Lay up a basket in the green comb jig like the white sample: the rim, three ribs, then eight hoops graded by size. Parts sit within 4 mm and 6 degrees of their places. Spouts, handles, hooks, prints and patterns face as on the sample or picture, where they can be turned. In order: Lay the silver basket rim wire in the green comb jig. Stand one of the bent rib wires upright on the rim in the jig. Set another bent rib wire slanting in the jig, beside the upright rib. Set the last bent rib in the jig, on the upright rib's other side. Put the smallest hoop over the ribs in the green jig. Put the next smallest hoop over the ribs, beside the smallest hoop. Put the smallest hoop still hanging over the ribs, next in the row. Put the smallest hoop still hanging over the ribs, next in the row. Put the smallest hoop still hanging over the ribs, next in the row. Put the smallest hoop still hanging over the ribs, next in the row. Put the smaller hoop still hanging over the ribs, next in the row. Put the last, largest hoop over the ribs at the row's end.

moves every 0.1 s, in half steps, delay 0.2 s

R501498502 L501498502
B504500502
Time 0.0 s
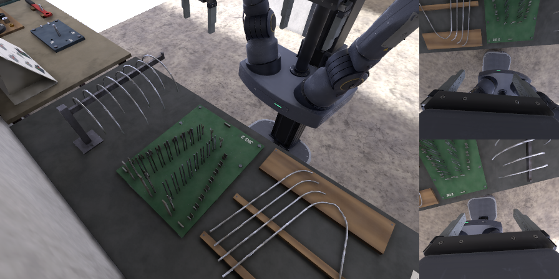C554 R486590427500600500436500577110e518545497 L549575381500600500436500577110e621545394

B516499509
B531498517
B545498524
B554498529
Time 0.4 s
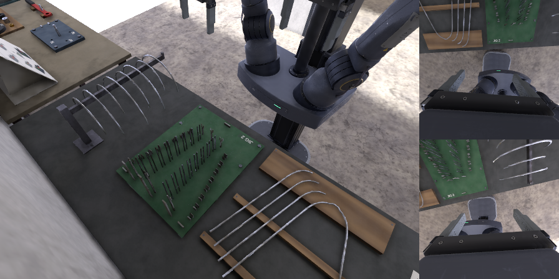C554 R484589424500600500435500576110e516545495 L548574378500600500435500576110e620545393

B559498532
B557498531
B551498527
R505498503 B540498521
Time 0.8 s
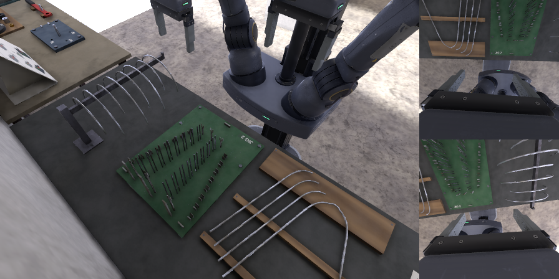C554 R469590400500600500429500570110e497545475 L537575360500600500429500570110e609545382

B525499514
B510500506
hold
hold
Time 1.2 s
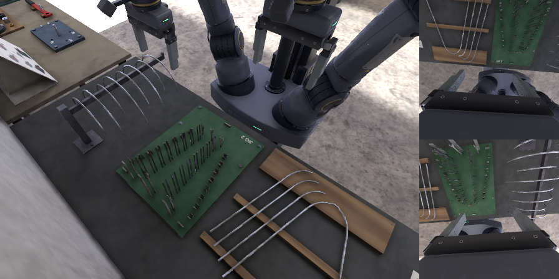C554 R461590384500600500425500566110e483545459 L531575348500600500425500566110e601545373

hold
hold
hold
hold
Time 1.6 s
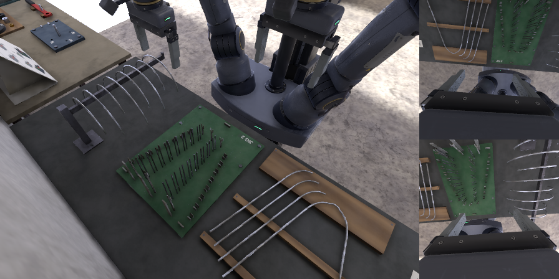C554 R462590384500600500425500566110e483545458 L532574349500600500425500566110e600545373

hold
R501494502 L501494502
R501482502e499482498 L501480502e499482498
R501464502e499464498 L501464502e500464500
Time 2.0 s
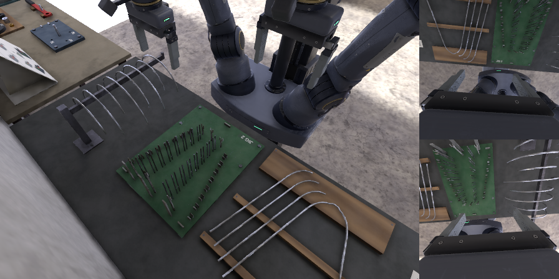C554 R461590384500600500425500566110e483545458 L532574348500600500425500566110e600545372

R501450502e500454497 L501452502e497454500
R501448502e500458497 L501448502e494458499
R501452502e500460497 L501452502e497458500
R501456502e499458498 L501456502e500458500
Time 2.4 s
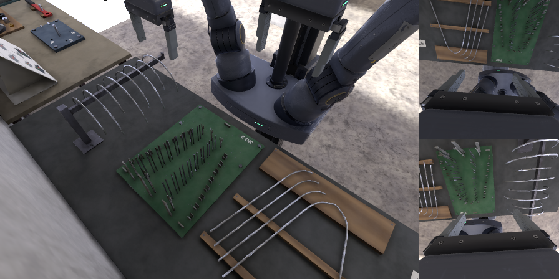C554 R461582384500600500425500566110e483539458 L532566348500600500425500566110e600538372

R502458503e500458500 L502458503e500458500
R502466503e498458501 L502464503e503458500
R501480502e500468503 L502482503e506468501
hold
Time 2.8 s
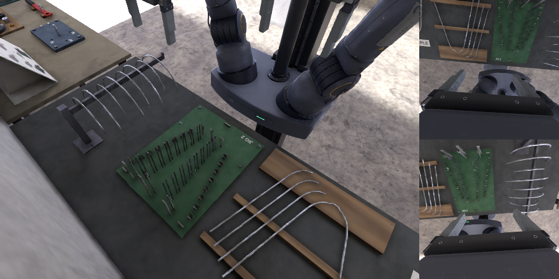C554 R461572384500600500425500566110e483530458 L532557348500600500425500566110e599529372

hold
L501498502
hold
R502500503500500500460 L501498502500500500460
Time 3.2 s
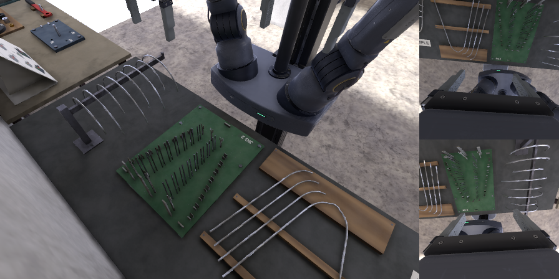C554 R461571384500600500425500566110e483526458 L532556348500600500425500566110e600525372

R509508493499500498460 L508508497500500500460
R521522478498502497460 L516524488500498500460
R536540459495504497500 L529544475500496500460
R550554443493504495460 L538562465500494500460
R556562436493506495460 L545572460500494500460
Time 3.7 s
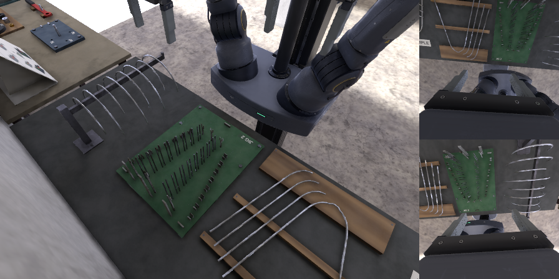C554 R463573382501600499425501567096e483526457 L533558347500600500425500566090e602526373

R558566432492506493460 L547578456498492501460
R558566432491506492461 L547578456498492501469
R558566432491506492500 L547578456500494500500
R557566433491506495500 L547578456500494500500
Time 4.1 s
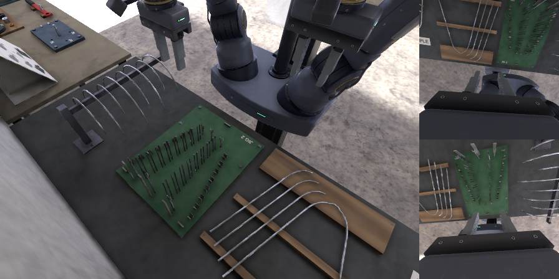C554 R474586368505600495428507569040e482527449 L541573338500600500422500562032e609527375

R559566433491506495500 L548578457500494500500
R559566433491506492500 L548578457500492500500
R558566432491504492500 L547578456497492500500
R555566431491504495500 L545578457497494500500
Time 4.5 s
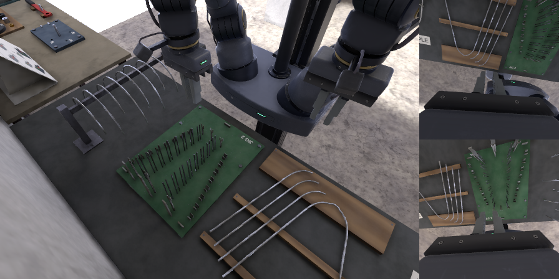C554 R486601354509599489432514572016e483530438 L551590328500600501419500558016e612527377

R557566433491506495500 L545578457500494500500
R557564433491506492500 L545576457500492500500
R555566431491506492500 L545576457497492500500
R557568430491506495500 L546578459497494500500
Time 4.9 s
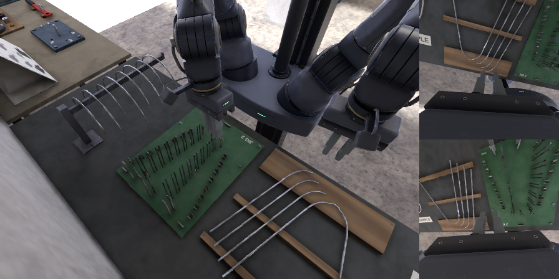C554 R499616338514598483436522573016e485535423 L561608318500600501416500554016e609527376

R555566431491506495500 L546578459500494500500
R555562431489506493500 L545576457500494500500
R555566431491506492500 L547578456499492498500
R557566430492506493500 L547580456497492500500
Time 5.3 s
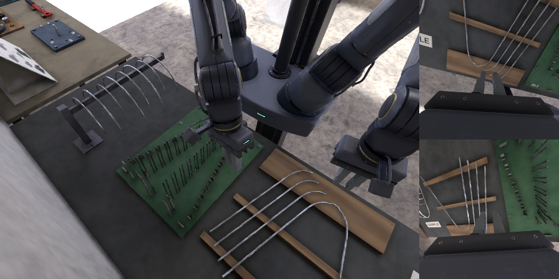C554 R511630323517596477440529575016e489543408 L571625309500600501413500550016e603527369

R555564431491506495500 L545578457498494501500
R555566434489506493500 L542578459498494501500
R552566436492504493500 L538576465500494500500
R542562447493504495500 L527570473499496498500
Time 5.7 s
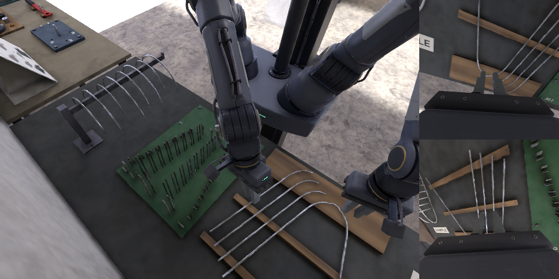C554 R521643310521594471444535575016e496556394 L579640300500600500411500546016e595531356

R533558458495502497500 L518564484
R520544474 L506546495498498501500
R512532486 L503532500
R503516495 L500516503
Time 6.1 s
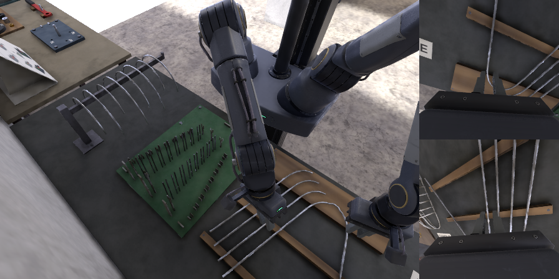C554 R533659296524591466449541575016e502570385 L587658292500600500409500542016e591539343

R500506500
hold
hold
hold
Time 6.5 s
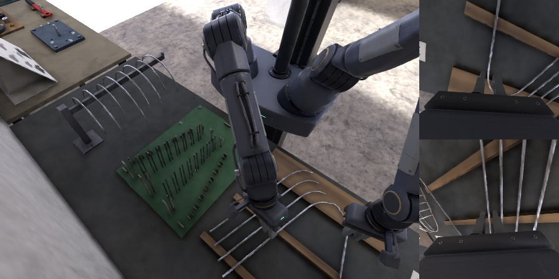C554 R534664293524591466449542575016e504575382 L587663292500600500409499542016e590542340

hold
R500496503
R499494506 L501494504
hold
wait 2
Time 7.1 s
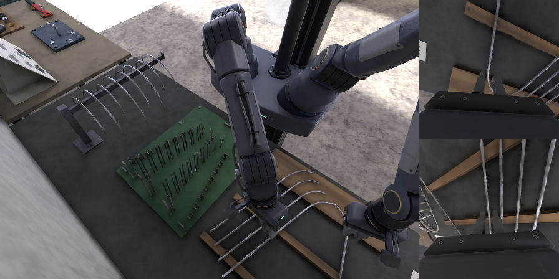C554 R534663294524591466449542575016e504575382 L587663292500600500409500542016e591541340

R505512496 L500514503
R509524493 L502528503499500498500
R511528491498502501500 L504532502
R508522494 L502524503
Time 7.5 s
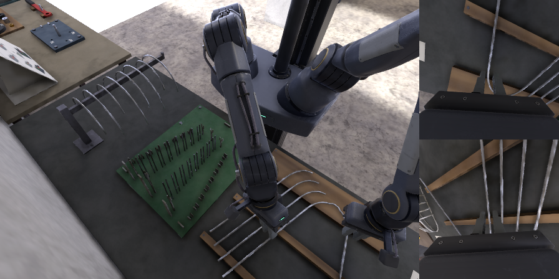C554 R535665293524591466449542575016e504576382 L587665292500600500409500542016e590542339

R506512498 L501512504
hold
L500498503
hold
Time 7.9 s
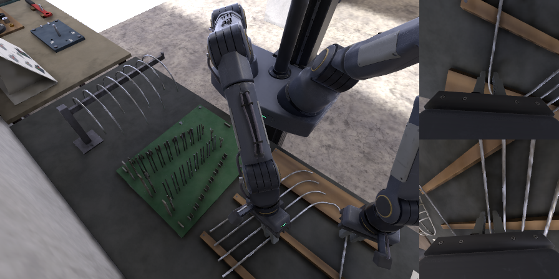C554 R536669291523591465449542575016e506580380 L588669292500600500409500542016e590545336

R500498503499500498484 L500498503500500500484
hold
hold
hold
hold
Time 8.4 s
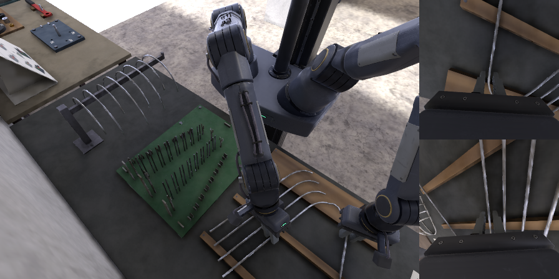C554 R536669291524590464449543575016e506580380 L588669293500600500409500542016e590545336

hold
R498494504 L500494503
R493478508 L493478508
R487458515500500500500 L487456513
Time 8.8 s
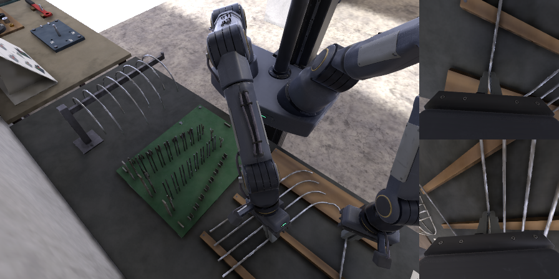C554 R536669291524590464449543575004e506580380 L588669293500600500409500542005e590545336

R476432524 L477432523
R468414533 L469416532
R456412545 L456412545
R446420555e448430551 L446420555
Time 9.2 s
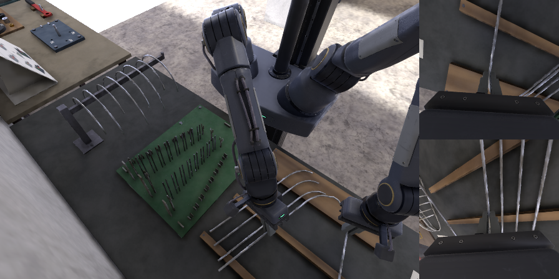C554 R533659294524590464449543575004e503573383 L585659296500600500409500542004e590540342

R438434564 L438434564
R433440570 L433440570
R434448572 L433448570
R432452572 L432452572
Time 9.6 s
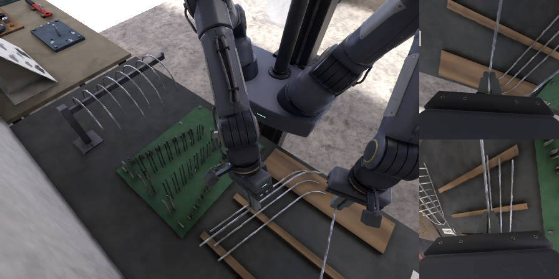C554 R521643306524590464449543575004e493557394 L573643307501600500409501542004e593530358

R428460574 L428460574
R425466576 L425466576
R424476578 L424476578
R422486579 L422486579
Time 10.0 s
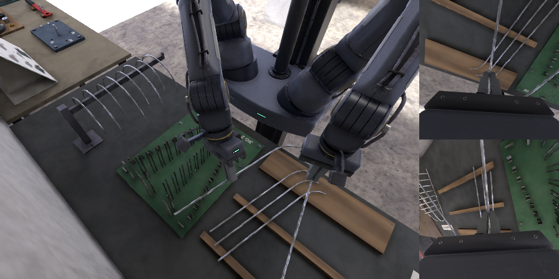C554 R506634322524590464449543575004e483545409 L558634323501600500409501542004e599527368

R419494579 L419492579
R421496577 L421498577
R419498579 L421500580
R421498580 L421500580
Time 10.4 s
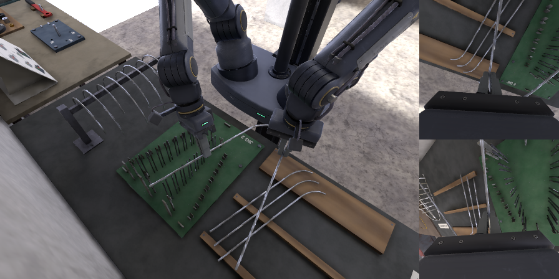C554 R492631336524590464449543575004e473540425 L543631337501600499409501542004e597526370

R419500581 L419500581e437496507
R421502577 L421502577e429496510
R422516576504500499500 L422512576503500498500e418502509
R429534568508500497500 L430524570506500495500
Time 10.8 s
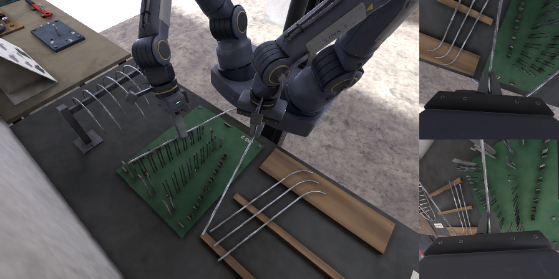C554 R475631352524590464449543575004e467537440 L526631353501600499409501542004e587525370

R444560552509500493500 L445546553511500491500
R462578535513500490500 L462560535514500489500
R481580518513500490500 L481562518514500489500
R493572508513500490500e459548464 L492556506513500490500
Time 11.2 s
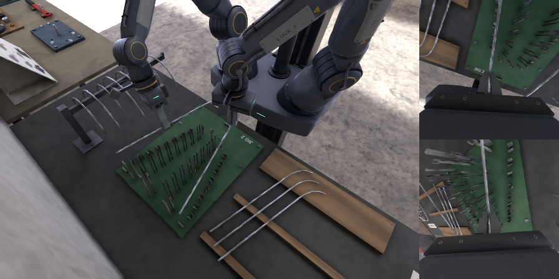C554 R459641367529591469451541577004e460540446 L511638368505600504409503542004e568527371

R501550502509500495500 L500540500509500493500
R503532500506500498500 L502526499506500495500
R503514500 L503514500
hold
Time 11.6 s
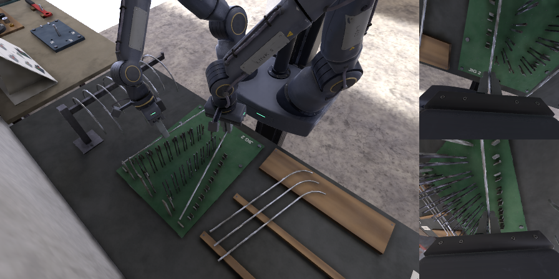C554 R457654369534591476454538580004e452549440 L508648369512599512410506543004e555532367

R503498500
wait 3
L504500499
R503500498
L504500499
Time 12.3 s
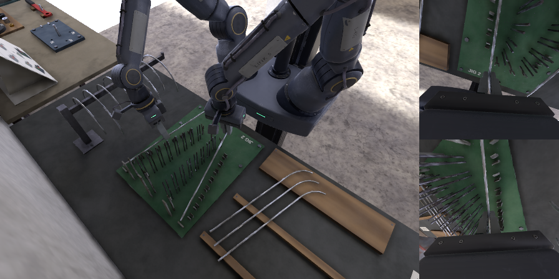C554 R457656369535591477454538580004e452550439 L508650369513598513410506543004e554533366

hold
hold
hold
R503512500 L504514502
R504526502497500500500 L504530502498500501500
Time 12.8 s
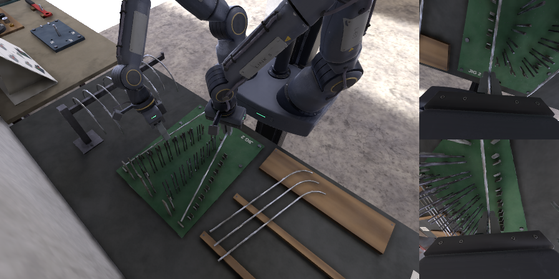C554 R457656368535591477454538580004e452550438 L509650369513598513410506543004e554534366

R503534500 L503534500
R501528502 L503528500
R501516502 L503518500
R501504502
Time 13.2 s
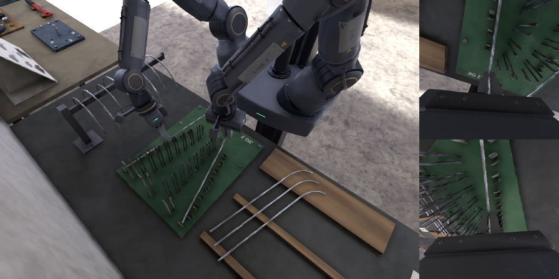C554 R458660368535591476454539580004e450553437 L509654369512598513410506542004e550535366

hold
hold
R503498500501500502510
R503498500501500502508
R503498500500500500500
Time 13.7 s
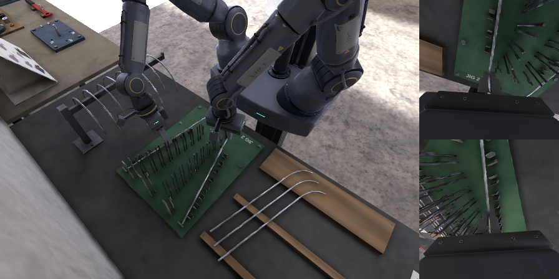C554 R458663368535591476454539580004e449554436 L509657369512598512410506543004e549536365

hold
R498490504 L501504502498500501500
R493476508 L502516503494500505500
R486456511 L505526503491500507500
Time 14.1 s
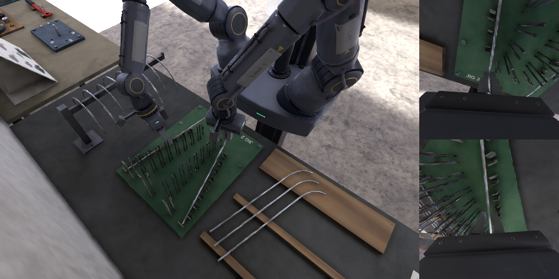C554 R458663368535591476454539580012e449554436 L509657369512598512410506542004e549536365

R480438516 L505532503492500509500
R476432519 L504536502490500510500
R480438516 L502536503489500509500
R483450511 L504536502491500507500
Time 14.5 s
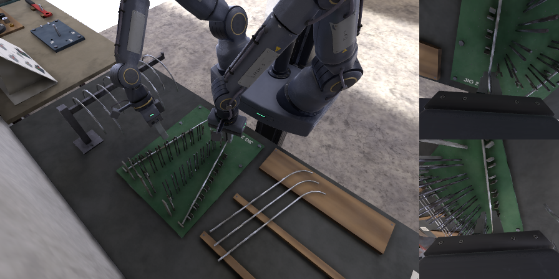C554 R455657370535591476454538580012e451550441 L509661370508599508409504542004e546537367

R487464510 L501524502492500506500
R493476508 L504514502
L503506500498500501500
L503500500
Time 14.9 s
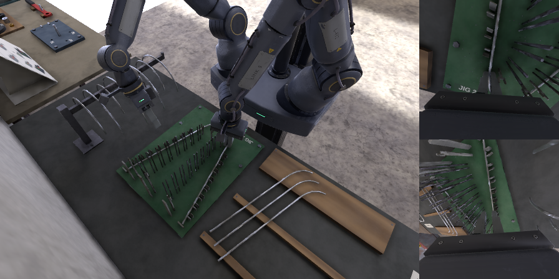C554 R450645373535591476454539580012e454545446 L510669370502600501409501542004e540539372

hold
R503498500
hold
L503498500498500501510
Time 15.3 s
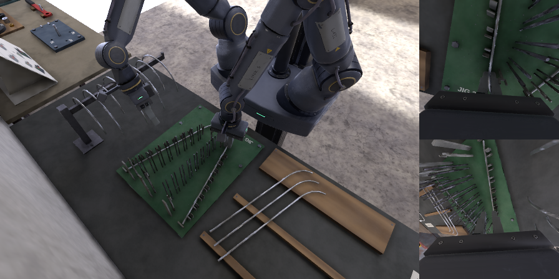C554 R450643374535591476454539580012e455545447 L510670370501600499409501542004e539539373

L503498500498500501508
hold
hold
hold
hold
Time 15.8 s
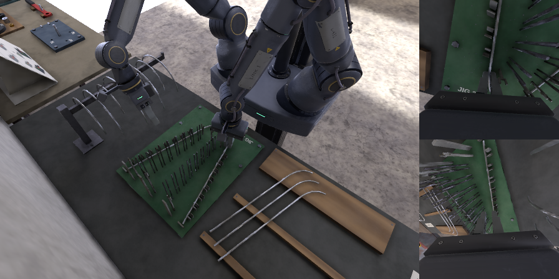C554 R450643374535591476454539580012e455545447 L510670370501600499409501542013e539539373

R504498502 L503496500
R505494506502504499500 L504480499
R507488512502510496500 L506460495
R512480521504516492500 L511444481494506492500
R514476527506522488500 L517440466486512486500
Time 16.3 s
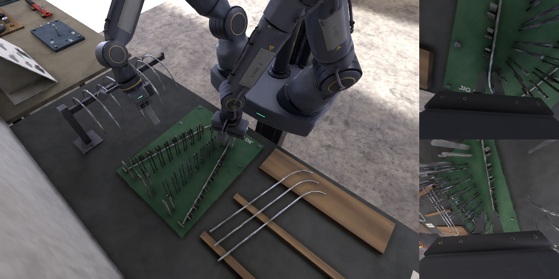C554 R450643374535591476455538581012e455544447 L510669370500600499409501542012e541538373

R515472532504524486500 L518462455482516481500
R516470533506526485500 L519488450481518476500
R517468535506526485500 L518500445479518473500
R517470535506526485500 L518500445477518474500
